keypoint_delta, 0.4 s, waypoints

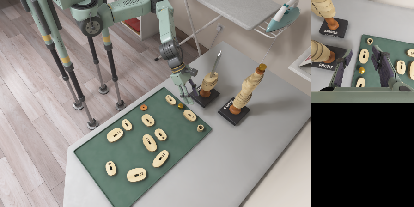R 201 796 579, 49 77 -42, -61 -4 -79, 55. Base. Camera 937, 3 83 56, 100 -4 0

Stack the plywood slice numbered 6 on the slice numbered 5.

R512569493494500472467499485 B500500500
